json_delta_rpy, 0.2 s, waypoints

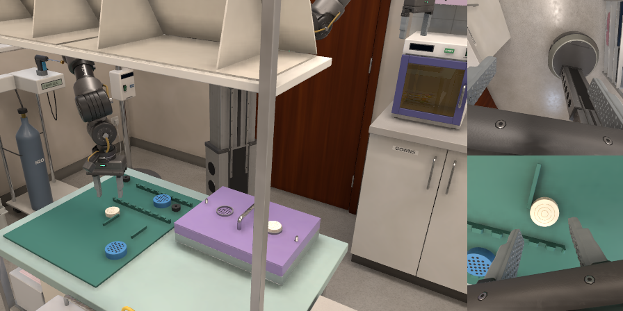R 166 -640 85, 0 0 -100, -58 -81 0, 55. L 399 411 511, 0 0 -100, 0 -100 0, 110. Base. Camera 1314 -957 760, -75 50 -43, 55 83 1

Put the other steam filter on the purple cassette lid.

{"right": {"position": {"x": 0.7, "y": 0.8, "z": -29.0}, "rotation": {"roll": 0.0, "pitch": -0.1, "yaw": 0.0}}, "left": {"position": {"x": 0.1, "y": -0.1, "z": 0.1}}, "base": {"forward": 0.1, "left": -0.1, "turn_left": 0.0}}
